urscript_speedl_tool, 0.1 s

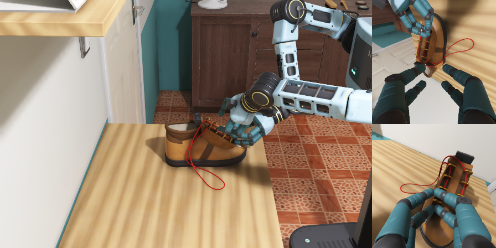R 160 777 1216, -87 38 -31, -42 -24 88, 0, tips 18 -7 130, 19 7 130, -19 7 130, -19 -6 130. L 117 650 1099, -36 75 56, -7 57 -82, 30, tips 19 23 131, 19 -23 131, -19 -23 131, -19 23 131. Base. Camera 875, 0 51 86, 100 0 0

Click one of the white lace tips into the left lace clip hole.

speedl(in_tool([0.000, 0.000, 0.000, 0.00, 0.00, 0.00]), a=5) # right
rq_move(255) # right
set_thumb([0.000, 0.000, 0.000]) # right
set_index([0.000, 0.000, 0.000]) # right
set_middle([0.000, 0.000, 0.000]) # right
set_ring([0.000, 0.000, 0.000]) # right
speedl(in_tool([0.000, 0.000, 0.000, 0.00, 0.00, 0.00]), a=5) # left
rq_move(186) # left
set_thumb([0.000, 0.000, 0.000]) # left
set_index([0.000, 0.000, 0.000]) # left
set_middle([0.000, 0.000, 0.000]) # left
set_ring([0.000, 0.000, 0.000]) # left
set_base([0.000, 0.000, 0.00])
